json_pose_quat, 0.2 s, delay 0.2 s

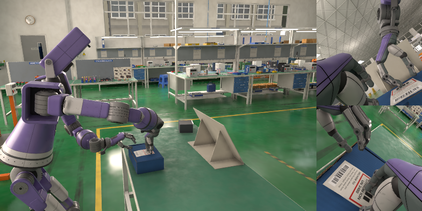R 550 -51 92, 1 -9 -100, -1 100 -9, 31, tips 15 24 124, 21 70 125, 4 71 126, -13 70 122. L 461 27 113, 82 1 -57, -57 -1 -82, 24, tips 15 -27 125, 21 -67 125, 4 -66 125, -13 -67 122. Base. Camera 192 -1287 691, 31 92 -24, 95 -33 -2
{"right": {"position": [0.550, -0.051, 0.092], "rotation": [0.003, -0.006, 0.999, -0.045], "gripper": 0.031, "thumb": [0.015, 0.024, 0.124], "index": [0.021, 0.070, 0.125], "middle": [0.004, 0.071, 0.126], "ring": [-0.013, 0.070, 0.122]}, "left": {"position": [0.461, 0.027, 0.113], "rotation": [0.328, -0.633, 0.621, -0.324], "gripper": 0.024, "thumb": [0.015, -0.027, 0.125], "index": [0.021, -0.067, 0.125], "middle": [0.004, -0.066, 0.125], "ring": [-0.013, -0.067, 0.122]}, "base": [0.000, 0.000, 0.000]}

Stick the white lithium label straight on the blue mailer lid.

{"right": {"position": [0.549, -0.052, 0.084], "rotation": [0.001, -0.007, 0.999, -0.053], "gripper": 0.037, "thumb": [0.015, 0.024, 0.125], "index": [0.020, 0.082, 0.127], "middle": [0.003, 0.071, 0.126]}, "left": {"position": [0.471, 0.067, 0.103], "rotation": [0.329, -0.634, 0.621, -0.324]}}
